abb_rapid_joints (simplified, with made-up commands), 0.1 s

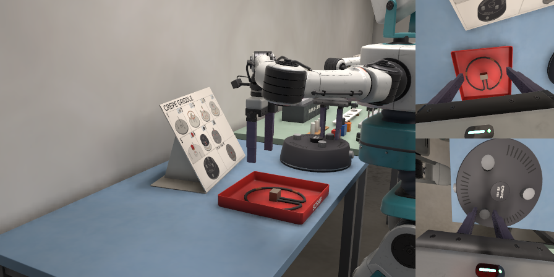R joints 89 55 -90 130 -92 90 160, 342 -199 91, 0 0 -100, 100 9 0, 45. L joints 101 72 -94 127 97 -93 65, 351 298 138, 0 0 -100, 18 -98 0, 128. Torso joints 333. Base. Camera -293 1393 502, 59 -77 -25, -79 -61 0
T_ROB_R: MoveAbsJ [88.7,54.9,-90.3,129.9,-91.5,89.6,159.8], v10, fine, tool0;
T_ROB_R: g_MoveTo 44.6;
T_ROB_L: MoveAbsJ [101.1,72.3,-94.0,126.7,96.9,-93.2,64.9], v10, fine, tool0;
T_ROB_L: g_MoveTo 128.0;
Set_torso [332.7];
Set_base [0.0,0.0,0.0];

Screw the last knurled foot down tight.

T_ROB_R: MoveAbsJ [89.6,54.9,-89.5,130.1,-90.2,90.4,159.8], v40, fine, tool0;
